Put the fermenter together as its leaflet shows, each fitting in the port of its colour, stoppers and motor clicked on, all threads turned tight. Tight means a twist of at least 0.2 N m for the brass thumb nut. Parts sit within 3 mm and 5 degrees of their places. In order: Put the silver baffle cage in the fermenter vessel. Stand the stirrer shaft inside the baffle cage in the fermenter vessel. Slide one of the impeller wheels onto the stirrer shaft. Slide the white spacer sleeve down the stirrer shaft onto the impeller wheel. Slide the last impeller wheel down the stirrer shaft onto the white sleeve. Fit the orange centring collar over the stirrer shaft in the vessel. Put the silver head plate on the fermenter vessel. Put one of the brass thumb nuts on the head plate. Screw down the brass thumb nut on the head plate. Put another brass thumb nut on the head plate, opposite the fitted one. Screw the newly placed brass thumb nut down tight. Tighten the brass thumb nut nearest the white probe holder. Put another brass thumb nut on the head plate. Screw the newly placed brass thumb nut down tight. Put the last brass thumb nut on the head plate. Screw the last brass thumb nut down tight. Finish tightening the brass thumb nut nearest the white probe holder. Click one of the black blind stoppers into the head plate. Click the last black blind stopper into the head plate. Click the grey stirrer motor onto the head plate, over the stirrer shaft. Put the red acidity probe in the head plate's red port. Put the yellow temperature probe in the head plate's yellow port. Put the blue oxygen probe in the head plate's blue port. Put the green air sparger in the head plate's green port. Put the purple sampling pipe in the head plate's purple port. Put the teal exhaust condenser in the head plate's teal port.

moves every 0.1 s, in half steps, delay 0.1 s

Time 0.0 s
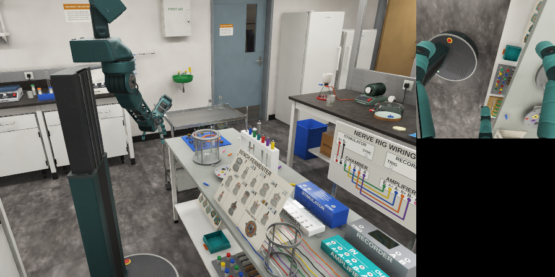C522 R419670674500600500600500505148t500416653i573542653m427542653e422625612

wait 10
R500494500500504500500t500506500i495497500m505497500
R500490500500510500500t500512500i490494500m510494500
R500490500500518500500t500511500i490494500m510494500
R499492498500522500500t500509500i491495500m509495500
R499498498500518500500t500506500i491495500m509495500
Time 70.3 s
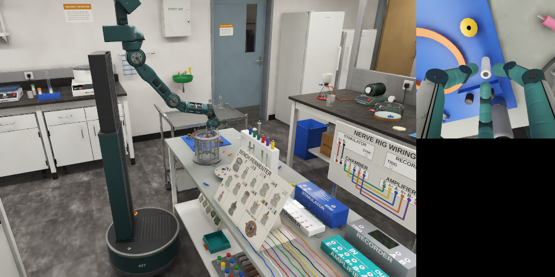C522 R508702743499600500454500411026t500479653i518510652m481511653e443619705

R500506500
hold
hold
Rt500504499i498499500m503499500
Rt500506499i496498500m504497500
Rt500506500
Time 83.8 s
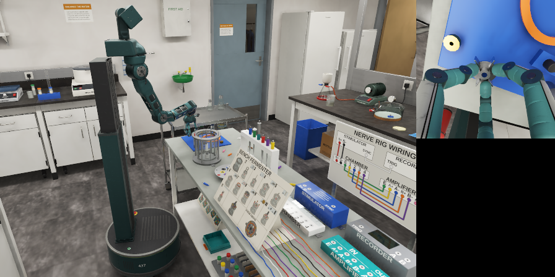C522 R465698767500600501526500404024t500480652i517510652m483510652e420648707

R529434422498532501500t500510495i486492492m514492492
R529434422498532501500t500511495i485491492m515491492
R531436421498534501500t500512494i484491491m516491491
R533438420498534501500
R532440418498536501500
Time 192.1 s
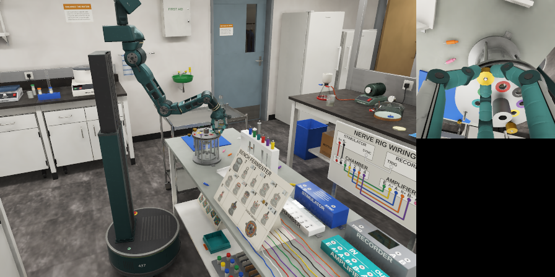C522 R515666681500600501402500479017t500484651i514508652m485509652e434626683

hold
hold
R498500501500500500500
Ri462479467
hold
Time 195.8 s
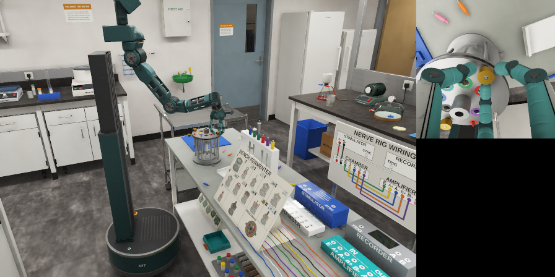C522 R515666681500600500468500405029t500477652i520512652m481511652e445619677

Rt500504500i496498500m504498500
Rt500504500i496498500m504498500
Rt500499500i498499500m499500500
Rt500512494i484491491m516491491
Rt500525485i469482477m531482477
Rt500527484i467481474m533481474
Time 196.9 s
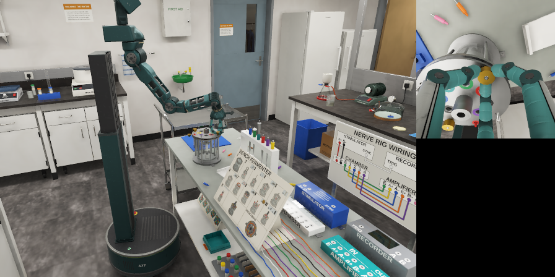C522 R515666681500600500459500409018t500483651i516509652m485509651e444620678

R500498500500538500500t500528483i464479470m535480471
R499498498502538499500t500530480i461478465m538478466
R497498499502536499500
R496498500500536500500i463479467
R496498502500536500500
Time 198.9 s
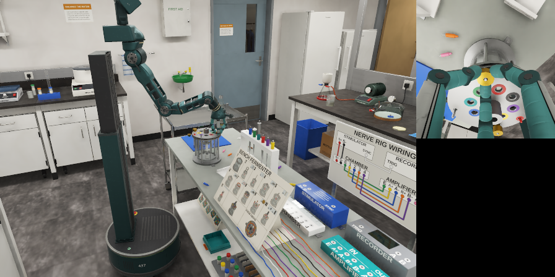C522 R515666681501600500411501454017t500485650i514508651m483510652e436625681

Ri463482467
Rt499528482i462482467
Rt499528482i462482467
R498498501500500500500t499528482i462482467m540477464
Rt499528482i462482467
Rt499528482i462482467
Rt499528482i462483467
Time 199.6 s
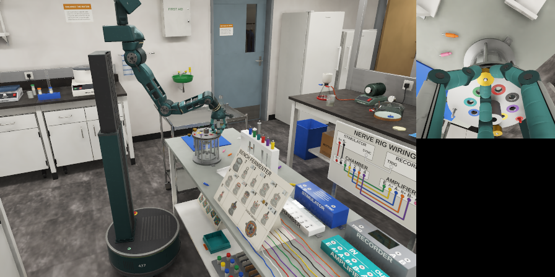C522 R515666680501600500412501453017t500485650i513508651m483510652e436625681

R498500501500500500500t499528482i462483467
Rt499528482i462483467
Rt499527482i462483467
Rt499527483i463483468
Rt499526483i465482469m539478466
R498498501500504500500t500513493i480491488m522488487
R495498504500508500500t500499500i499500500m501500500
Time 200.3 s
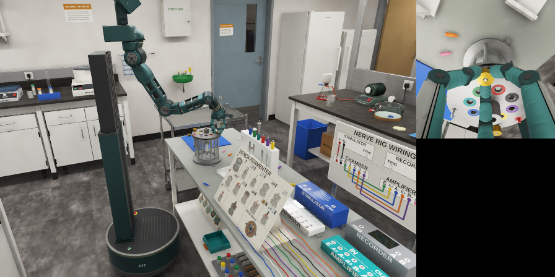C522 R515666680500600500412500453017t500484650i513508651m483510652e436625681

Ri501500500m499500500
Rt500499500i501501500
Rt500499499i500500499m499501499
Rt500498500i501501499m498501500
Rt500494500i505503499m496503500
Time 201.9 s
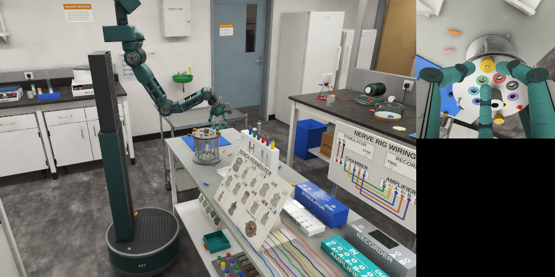C522 R513658684501600500411501454036t500474652i523513652m477513652e435626683

R453484593500486500500
R451488598501484502500
R449494597501482502500
R450500596501482502500
R450508596501482502500
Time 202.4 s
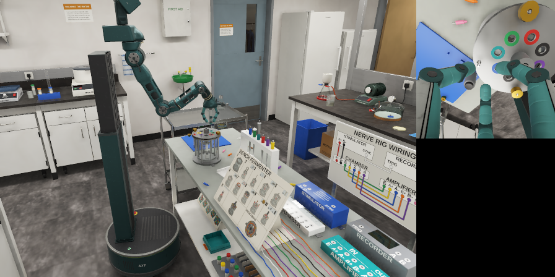C522 R500655709501600500419500442036t500474652i523513652m477513652e427629692

R450514596500480500500
R450522596502480499500
R452528596503480501500
R451534594501480502500
R452540591500482500500
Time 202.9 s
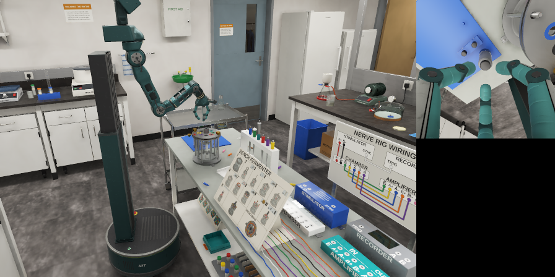C522 R487660735500600500431500428036t500474652i523513652m477513652e420631698

R454546590502482499500
R455550588503482501500
R456554585503482501500
R460558583502484499500
R461562581502486499500
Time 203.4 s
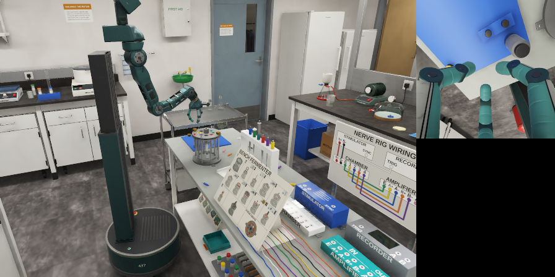C522 R475674758500600499443500418036t500474652i523513652m477513652e415631704

R460564579502486499500
R462568578502486499500
R463570575502488499500
R466566569503490501500
R471564560503492501500
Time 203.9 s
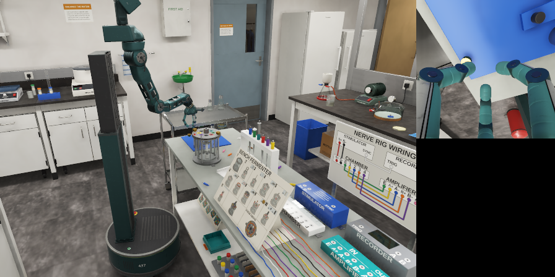C522 R464692779500600499454499411036t500474652i523513652m477513652e416629713

R480554543502494499500
R491542522
R499526507
hold
hold
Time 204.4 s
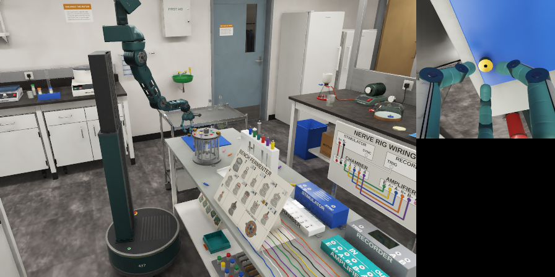C522 R460703787500600499457500410036t500474652i523513652m477513652e417626719

hold
R500502500t500499500i501501500m499501500
R500510500t500498500i502501500m498501500
R500520500
R502528499
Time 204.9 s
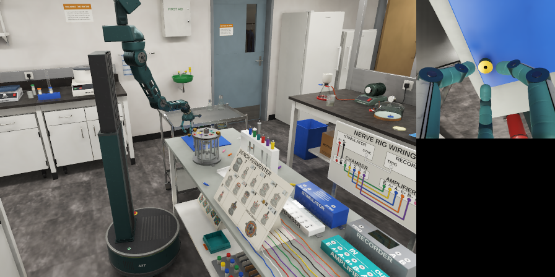C522 R460704787500600500457500410038t500473652i524514652m476514652e418626719

R502534499
R500528500
R501518502
R500508500
hold
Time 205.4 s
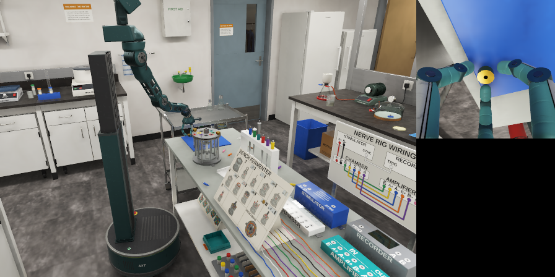C522 R461711787500600500457500410040t500472652i524514652m476514652e420624722

hold
Rt500504500i496498500m504498500
hold
Rt500504500i496498500
Rt500504500i496498500m504498500
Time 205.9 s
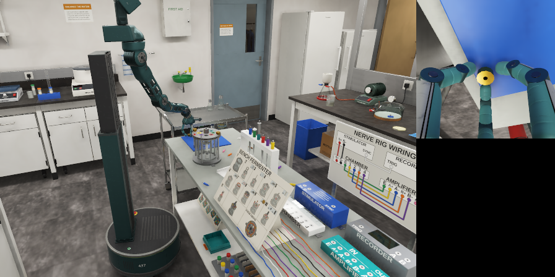C522 R461711787501600500457500410032t500476652i521512652m479512652e420624722

Rt500504500i496498500m504498500
Rt500504500i496498500m504498500
Rt500504500i496498500m504498500
Rt500504500i496498500m504498500
Rt500499500i499500500m502499500
Rt500504498i494496497m506497497
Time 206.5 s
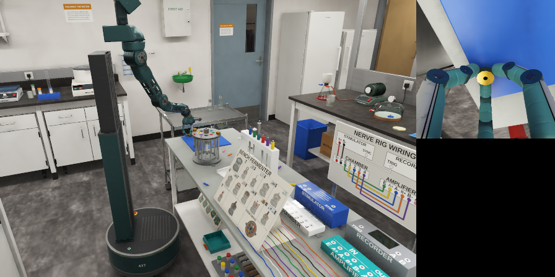C522 R461711787500600500457500410021t500481652i516509653m484509652e420624722

Rt500509495i488493493m512493493
Rt500514493i483490490m516491490
R500492500t500509496i489494494m510494494
R500474500t500508497
R503460492i490494495
R506448475500498500500
R511440453
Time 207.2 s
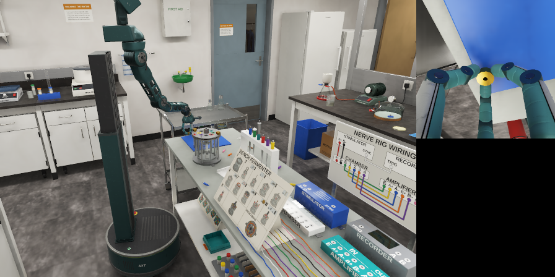C522 R461705786501600500457500410020t500482652i515509652m484509652e417627717

R514432436501498502500i489494494m512493494
R518430425t500510496i487493494m513492494
R519430423498498501500t500511495i486492492m515491492
R519432423t500512495i485491492
R520434420
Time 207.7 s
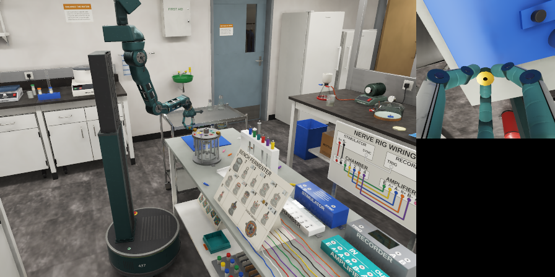C522 R465687768500600501459501409019t500482652i515509652m484509652e412632703

R521436419
R522438416
R521442413498502501500
R522444410498504501500
R522448410498506501500
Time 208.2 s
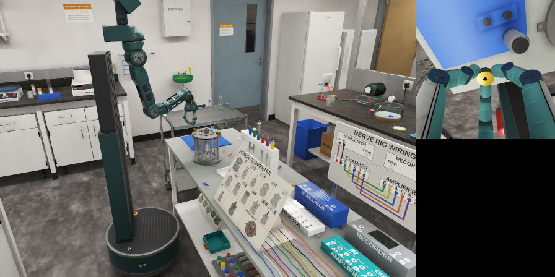C522 R470670745500600501458501409019t500482652i515509652m484509652e410634695

R523452409498506501500
R524458407498506501500
R525462404498508501500
R526466401498510501500
R525472399498510501500
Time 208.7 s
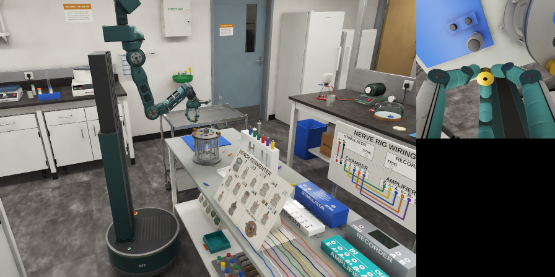C522 R476659720500600501452501412019t500482652i515509652m484509652e412634690

R525478399498510501500
R526484397500510500500
R526490397500510500500
R525496398498510501500
R526502397498508501500
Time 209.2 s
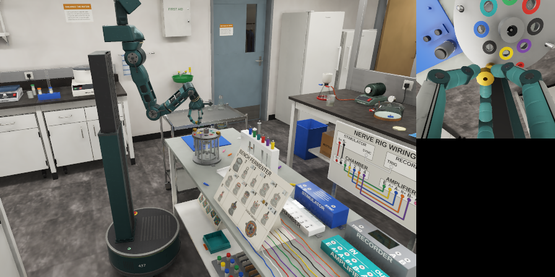C522 R483654693500600501445501417019t500482652i515509652m484509652e418632683

R525506398498508501500
R521510413498508501500
R516514435
R510518460
R503518483
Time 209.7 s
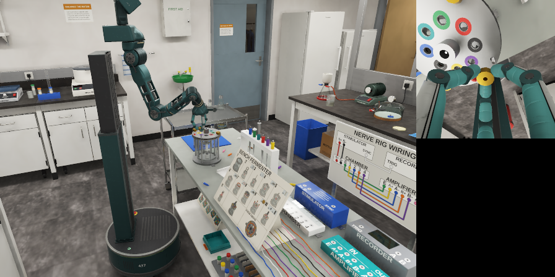C522 R488657671500600501440500420019t500482652i515509652m484509652e423630676

R499514498
R499506503499502498500
hold
R500500500i485493492m516490491
hold
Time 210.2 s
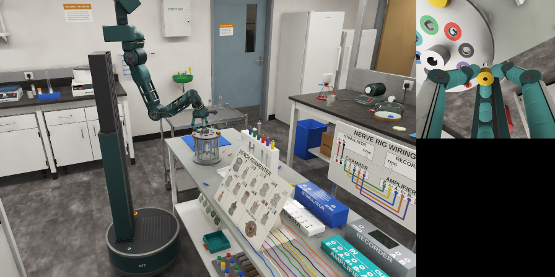C522 R488659670500600500439500421019t500482652i515509652m484509652e422631677

R500504500
R502510499502500499500t500508496i490496495m511493494
R502514499i490496495
R500516500502500499500i490496495
R500518500i490495495m511493494
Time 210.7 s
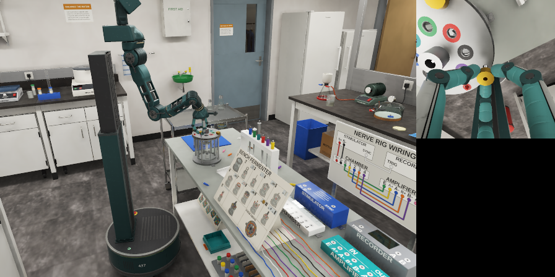C522 R489662670501600501439501421020t500482652i516509652m484509652e421631677

R500518500i490495495
R500514500i490495495
R500510500i490496495
R500506500i490496495
Rt500509496i488495495m512492494
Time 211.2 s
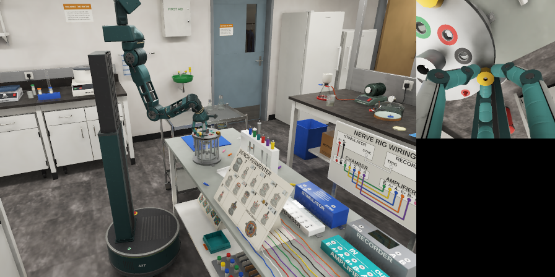C522 R489665670501600501439502421020t500482652i515509652m484509652e420631677

Rt500510495i487494493m514491492
Rt500512495i485493493m515490492
Ri485493493m515490492
R500500500i485493493m515490492
Ri485493493m515490492
Ri485493492m515490491
Ri485493492m516490491
R500500500i485493492m516490491
Ri485493492m516490491
Ri485493492m515490491
Ri485494492m515490491
Rt500508496i489495495m511493494
Rt500502499i497499499m503498499
R500502500t500499500i501500500m499500500
Rt500499500i501501500m499501500
Rt500498500i501501500m499501500
Rt500498500i502501500m498501500
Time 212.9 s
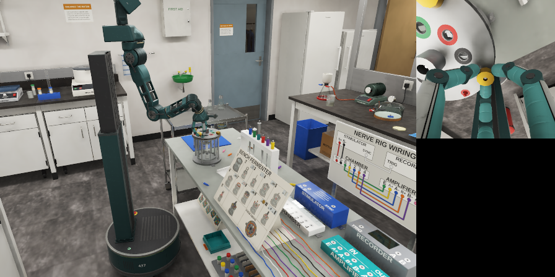C522 R489665670501600501439502421023t500481652i517510652m482510652e420631677

Rt500494500i505503500m495503500
Ri505503500
Rm497502500
hold
Rt500499500
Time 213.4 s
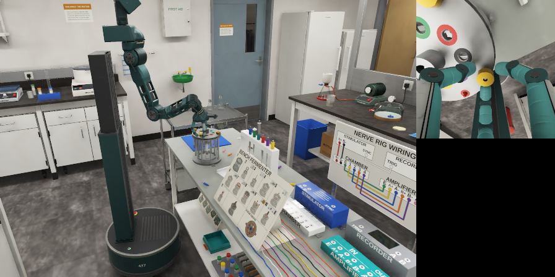C522 R489665670501600501439502421035t500474652i522513652m478513652e420631677

hold
R500498500502500499500
R499498498510498493500
R494498496516498488500
R481500493513500490500
R478500486505500496500
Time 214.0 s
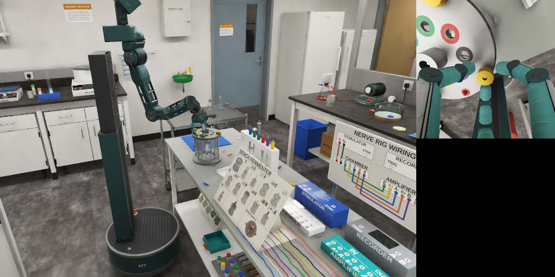C522 R487665669507599510440512421036t500474652i522513652m478513652e417632677

R494500469
R513500463
R527500487t500507498
R532502520t500509498
R534500539t500506499
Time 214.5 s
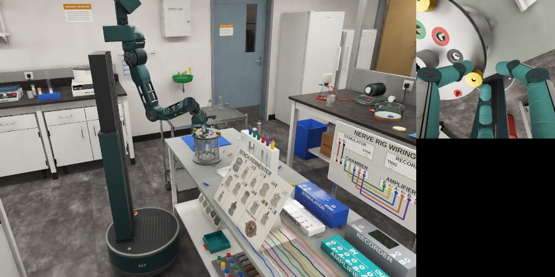C522 R491665667507599510441512421036t500474652i522513652m477513652e420631675

R525498543t500501500
R497500537t500499500
R467502520m509495498
R449502509t500499500
R451500499m501499500
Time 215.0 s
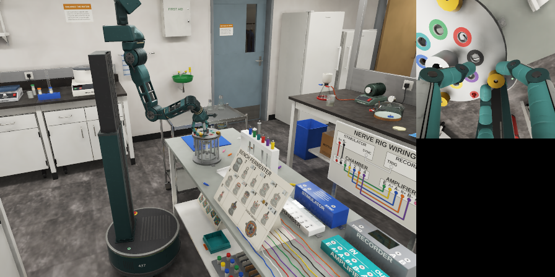C522 R488665674508599509441512420039t500474652i528516654m478513652e415633678

R468502480
R497502461i491495498
R519500451
R527500459i499499500
R533502485
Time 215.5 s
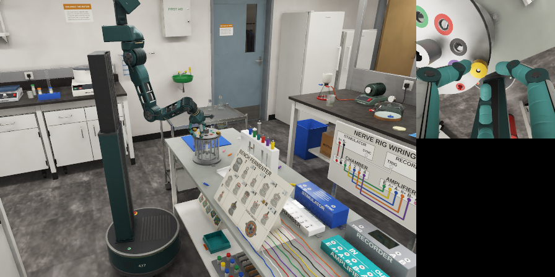C522 R487665666507599510441513420039t500467654i522513652m478513652e418632675

R535502517t500508498
R533498537t500505499
R523498544t500501500
R497500537t500499500
R468502522m509495497
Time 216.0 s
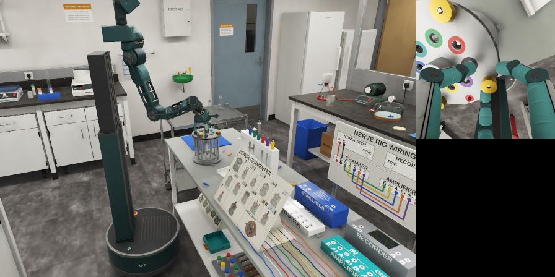C522 R492665672507599510441512420038t500475652i522513652m474515653e420631677

R450502511m506497498
R451500499m501499500
R467502478
R495502462i491495497
R518500454
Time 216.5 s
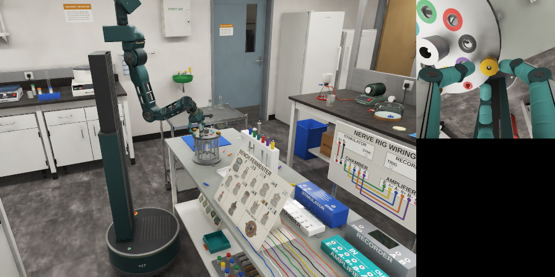C522 R484665669508599510441513421037t500473652i524514653m478513652e414633677

R527500459i498499499
R534502484t500505499i500500501
R535502517t500508498i501501501
R533498537t500505499
R523496544t500501500
